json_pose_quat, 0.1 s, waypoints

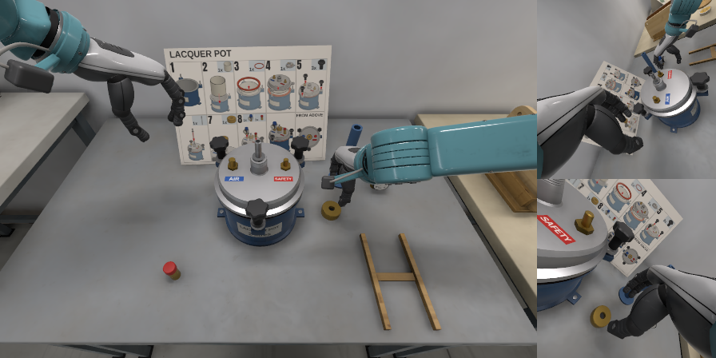R 505 -155 862, 0 0 -100, 100 0 0, 60, tips 15 10 124, 21 84 126, 4 84 125. L 499 177 1033, 0 0 -100, -71 70 0, 42, tips 15 -18 125, 21 -75 125, 4 -75 125. Base. Head 0 50. Camera 177 0 1281, 64 0 -77, 0 -100 0
{"right": {"position": [0.505, -0.155, 0.862], "rotation": [0.002, -0.707, -0.708, 0.001], "gripper": 0.060, "thumb": [0.015, 0.010, 0.124], "index": [0.021, 0.084, 0.126], "middle": [0.004, 0.084, 0.125]}, "left": {"position": [0.499, 0.177, 1.033], "rotation": [0.002, 0.387, -0.922, 0.001], "gripper": 0.042, "thumb": [0.015, -0.018, 0.125], "index": [0.021, -0.075, 0.125], "middle": [0.004, -0.075, 0.125]}, "base": [0.000, 0.000, 0.000], "head": [-0.002, 0.872]}

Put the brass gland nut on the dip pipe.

{"right": {"position": [0.505, -0.155, 0.820], "rotation": [0.002, -0.707, -0.708, 0.000], "middle": [0.004, 0.085, 0.125]}, "left": {"rotation": [0.000, 0.383, -0.924, 0.001], "gripper": 0.043, "thumb": [0.015, -0.017, 0.124], "index": [0.022, -0.076, 0.125], "middle": [0.003, -0.075, 0.125]}, "head": [-0.002, 0.865]}
